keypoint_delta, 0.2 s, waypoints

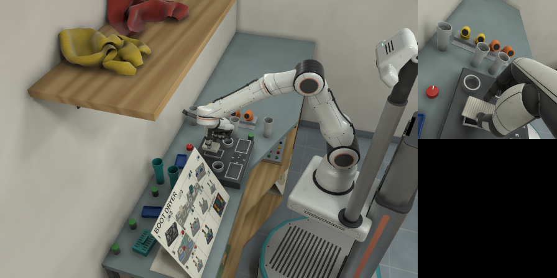R -7 1167 1260, -15 99 1, 52 7 85, 13, tips 21 42 176, 22 91 178, 9 61 98, -14 58 88, -30 56 80. Base. Camera 1283, -1 67 74, 100 2 0

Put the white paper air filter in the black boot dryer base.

R506516489504500503501500494t500502500i500498500m500501499r500500498l501500499 B500500500
